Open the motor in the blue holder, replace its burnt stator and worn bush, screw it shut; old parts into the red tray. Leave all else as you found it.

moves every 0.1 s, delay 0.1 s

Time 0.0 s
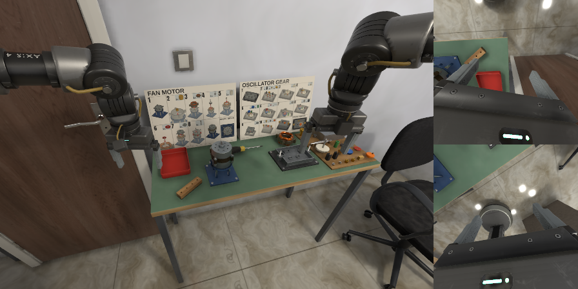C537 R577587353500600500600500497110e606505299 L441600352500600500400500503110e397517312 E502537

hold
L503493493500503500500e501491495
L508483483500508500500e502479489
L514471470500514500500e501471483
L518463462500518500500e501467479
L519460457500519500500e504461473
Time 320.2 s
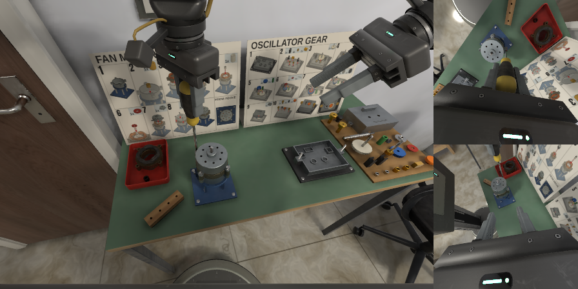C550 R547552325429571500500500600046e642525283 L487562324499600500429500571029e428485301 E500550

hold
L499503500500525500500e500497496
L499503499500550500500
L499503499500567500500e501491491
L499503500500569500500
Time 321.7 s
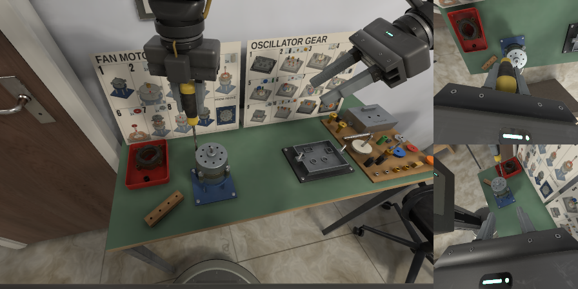C550 R547552325429571500500500600046e642525283 L486562324500600500593500462029e432475289 E500550

L501503501500570499500
L501503500500570499500e501498496
L501503500500570499500
L501503500500570499500e498501501
L501503500500570499500
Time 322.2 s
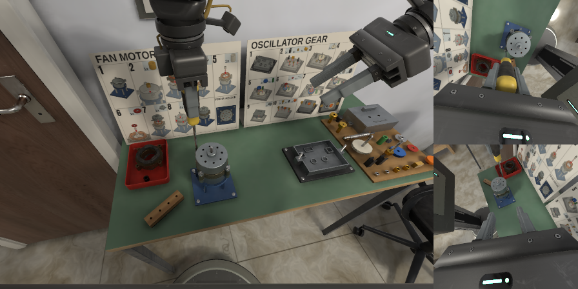C550 R547552325429571500500500600046e642525283 L487562324499600500506500400029e434473286 E500550

L500503500499570499500e496502504
L500501500499570499500
L500498500499562499500e496502503
L500497500500520499500
L501496500500473499500
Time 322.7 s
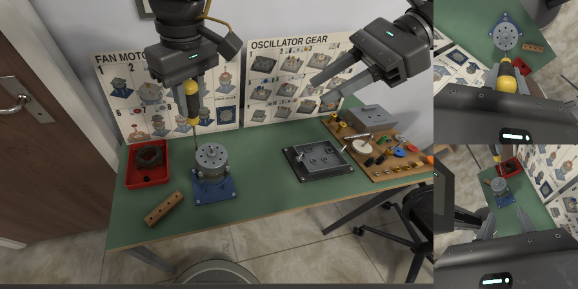C550 R547552325429571500500500600046e642525283 L487562324500600500423500436029e433473286 E500550

L500497500500441499500
L500498500500432500500
L500499500500431500500
L500500500500431500500
L500500500500431500500
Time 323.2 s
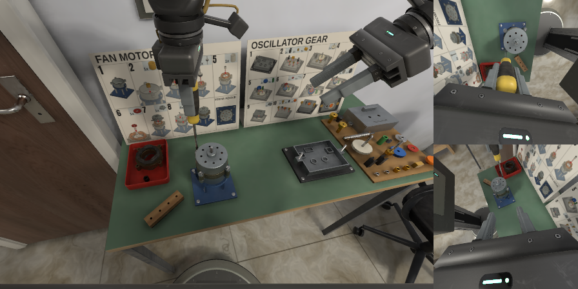C550 R547552325429571500500500600046e642525283 L487561324501600500516500401029e430477292 E500550

L499500500500431500500
L499500500500431500500e498508509
L500500499500431500500
L500500499500431500500e500504505
L500499499500432500500
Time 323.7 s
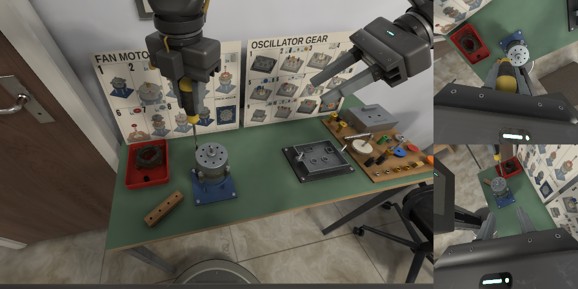C550 R547552325429571500500500600046e642524283 L487561324500600501596500472029e428481297 E500550

L500500500500432500500
L500500500500431500500e499508509
L500500500499430500500e501502502
L500500500499431500500e501500500
L500499499500431500500e501499499
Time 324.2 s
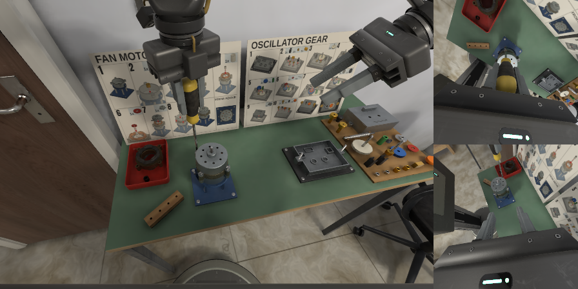C550 R547552325429571500500500600046e642525283 L487561324500600500567500574029e428483299 E500550

L500499499500431500500e500499499
L500500500500430500500
L500501500500430500500e500500500
L500504500500431500500e500502503
L500506500500436500500e499505505
